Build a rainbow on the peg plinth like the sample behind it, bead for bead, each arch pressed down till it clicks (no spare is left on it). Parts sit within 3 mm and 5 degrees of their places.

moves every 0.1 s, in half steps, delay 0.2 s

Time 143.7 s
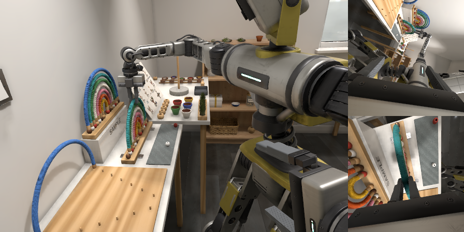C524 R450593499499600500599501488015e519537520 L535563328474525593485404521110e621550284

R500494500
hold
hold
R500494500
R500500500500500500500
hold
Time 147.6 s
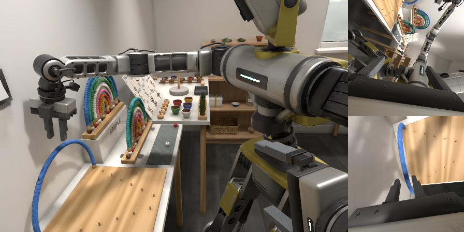C524 R407582404482598502598518488031e466540454 L535563328474525593484404522110e621550284

R500502500
R496524502
R492552504500498500500
R490560504
R492548502
R496526500
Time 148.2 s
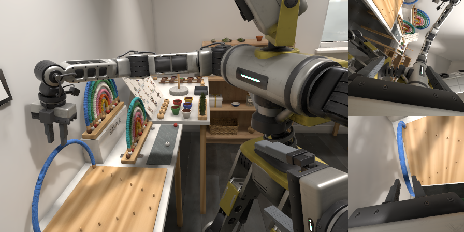C524 R406588404482598502598518488031e466542454 L535563328474525593484404522110e621550284

R498510500
hold
R500500500500500500469
hold
hold
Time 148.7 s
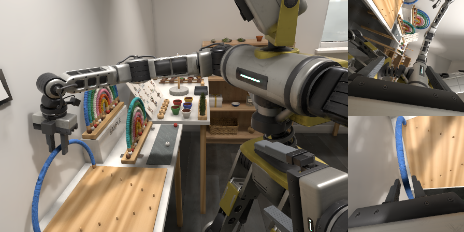C524 R405595404482598502598518489031e466545453 L535563328474525593484404522110e621550284

hold
R500498500
R500486500
R500468500
R508454494500504500500
R519450489500508500500
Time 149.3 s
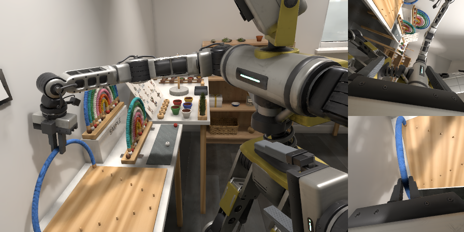C524 R405594404482598502598518489015e466545453 L535563328474525593484404522110e621550284

R528452493500510500500
R536454502500512500500
R539458518500510500500
R540466536500508500500
R539474558500506498500
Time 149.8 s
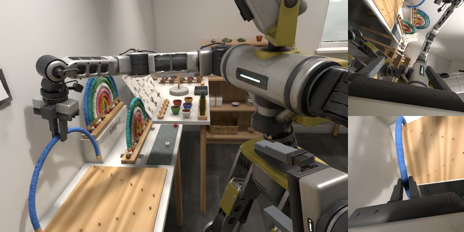C524 R410581403482598503597518482015e466539456 L535563328474525593484404522110e621550284

R536478574
R534484586
R533490596500498500500
R531494604500494500500
R529498606500492498500
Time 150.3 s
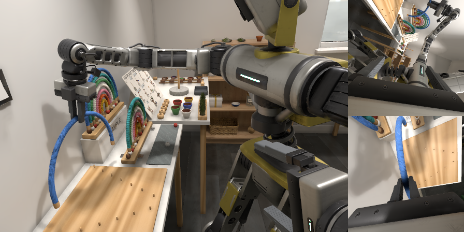C524 R421574419482598504596518477015e470538475 L535563328474525593484404522110e621550284

R527500607502492498500
R525502607502492500500
R525504607500490500500
R525506607500490498500
R523506607500492500500
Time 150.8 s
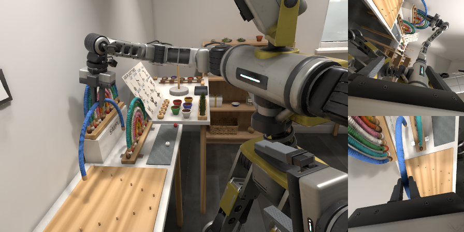C524 R428574448482598503597519484015e484539498 L535563328474525593484404522110e621550284

R525508607500492500500
R527510605500492500500
R529510602
R532512592502498500500
R534514582
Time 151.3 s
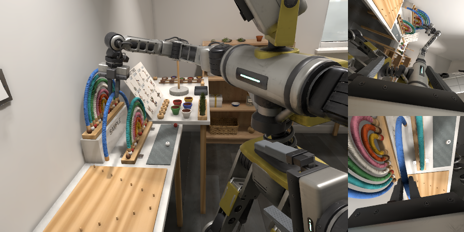C524 R435576477482598501598518492015e505538514 L535563328474525593484404522110e621550284

R537516566
R538516552500504498500e551496517
R536516532500508498500e543502512
R531514514500510500500
R522508503
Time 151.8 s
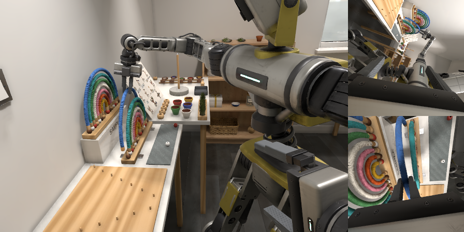C524 R445580498482598501598518493015e522536521 L535563328474525593484404522110e621550284

hold
hold
hold
R500504500
R500508500
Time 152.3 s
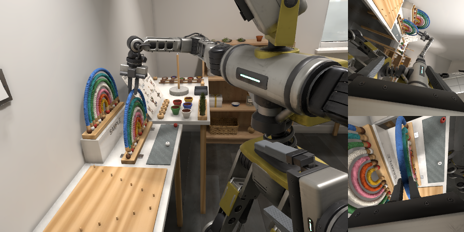C524 R449582499482598502598518488015e527536522 L535563328474525593484404522110e621550284

R498512500
R500516500
R500520500
R500524500
R500526500
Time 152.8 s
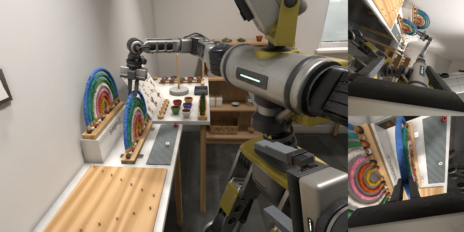C524 R449584499482598502598518488015e527536522 L535563328474525593484404522110e621550284

R500528498
R500530500
R500526498
R500512498
R500498498
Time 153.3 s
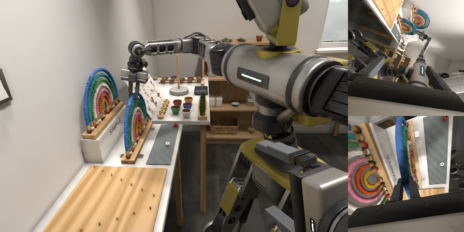C524 R449587499481598503597519488015e527535522 L535563328474525593485404522110e621550284

R500496498
R500494498
hold
hold
R500500500500500500500
hold
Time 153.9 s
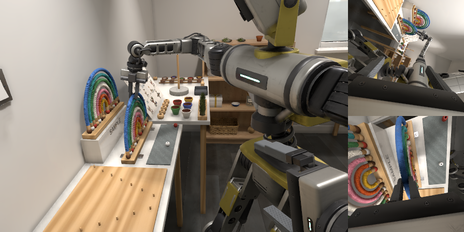C524 R449587499482598502598518488015e527535522 L535563328474525593484404522110e621550284

hold
hold
R500500500500500500516
hold
hold
hold
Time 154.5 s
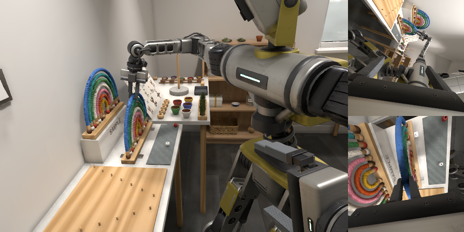C524 R449587499482598502598518488031e527535522 L535563328474525593484404522110e621550284

R502490500500500500519
R506468498
R512448497498500502500
R522432493494498506500
R534424492492498510500
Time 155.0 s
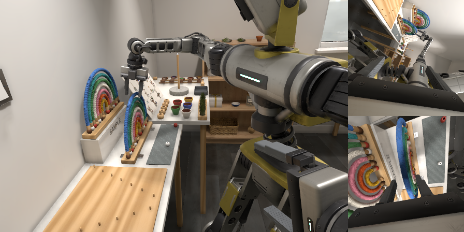C524 R450582499482598502598518488050e527535522 L535563328474525593484404522110e621550284

R548426492489500511500e548506504
R551438490490500509500
R540454492490498508500
R526470495494498506500
R512486499
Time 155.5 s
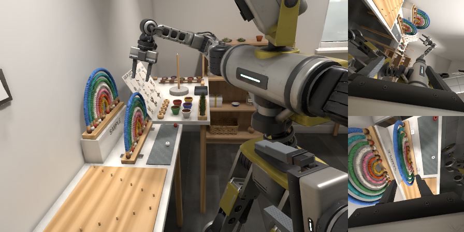C524 R461564497473596494596526487050e538536523 L535563328474525593484404522110e621550284

R502496498498500500500
hold
hold
hold
hold
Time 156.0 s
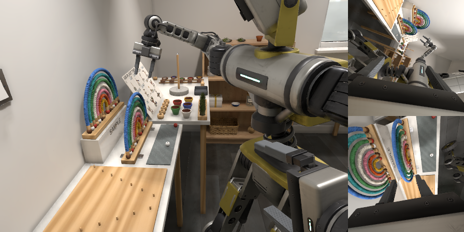C524 R463561496472595491595527487050e542536523 L535563328474525593484404522110e621550284

hold
hold
hold
hold
hold
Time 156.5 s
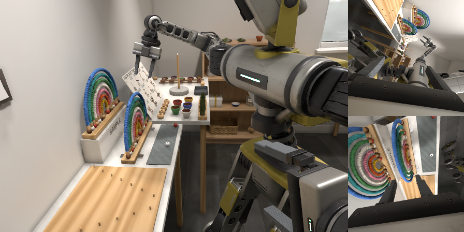C524 R463561496472595491595527487050e542536523 L535563328474525593484404522110e621550284

hold
hold
hold
hold
hold
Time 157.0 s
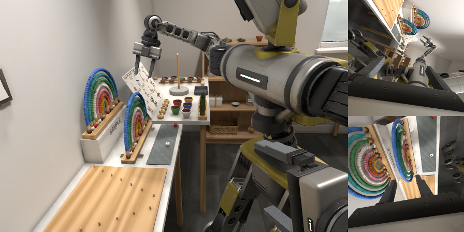C524 R463561496472595491595527487050e542536523 L535563328474525593484404522110e621550284

done
